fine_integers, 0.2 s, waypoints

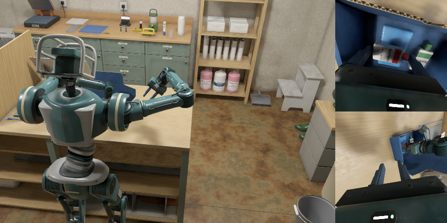R 455 -277 215, -2 59 -81, 2 81 59, 35. L 482 -30 35, -1 -1 -100, 0 100 -1, 104. Base. Camera -1090 -534 1156, 83 7 -56, 10 -99 3
45521,-27695,21500,-248,-29655,-9661,3526,48237,-2996,3484,30,-31330,167,10363,0,0,0

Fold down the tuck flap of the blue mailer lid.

47309,-25539,22537,-3307,-26825,-10808,4314,48243,-2843,9227,35,-31354,188,10363,0,-16,4
